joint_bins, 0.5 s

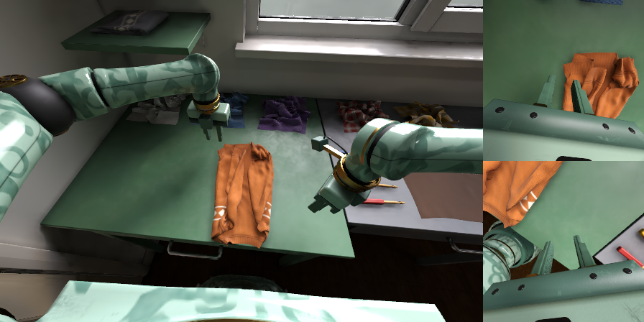R joints 100 56 -99 140 109 -93 64, 350 -178 864, 1 11 -99, 76 -65 -6, 37. L joints 97 25 -93 84 116 -100 83, 565 113 849, 2 -1 -100, -12 -99 1, 29. Torso joints 239. Base. Head 3 55. Camera 182 4 1262, 57 3 -82, 5 -100 0

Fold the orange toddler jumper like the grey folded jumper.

128 128 128 128 128 128 128 86 131 92 125 103 120 135 157 79 128 128 128 128 128 128
